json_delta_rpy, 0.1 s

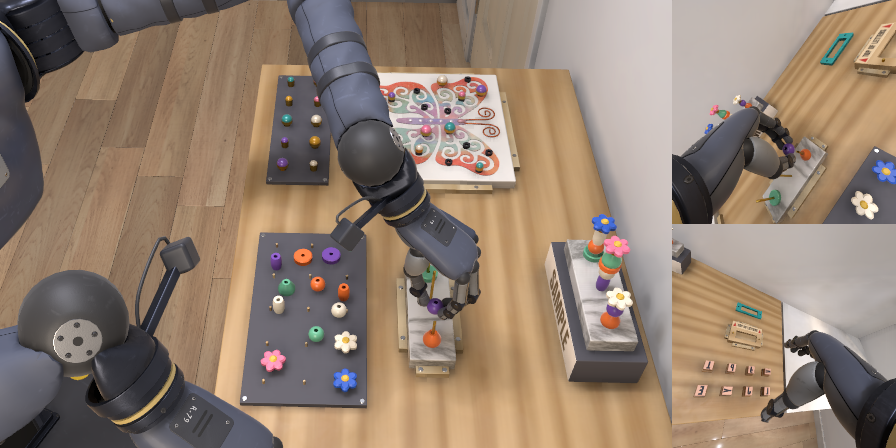R 588 -186 243, 0 0 -100, 100 0 0, 96, tips 15 -12 123, 21 106 124, 4 106 125, -13 107 122, -28 104 102. L 646 182 95, -1 0 -100, -100 3 1, 13, tips 15 -31 124, 23 -60 125, 6 -58 125, -10 -43 56, -22 -42 51. Camera 782 -426 890, -28 62 -73, 91 41 0

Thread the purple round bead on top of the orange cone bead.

{"left": {"position": {"x": 0.9, "y": -0.5, "z": -0.7}, "grip": 0.00}}
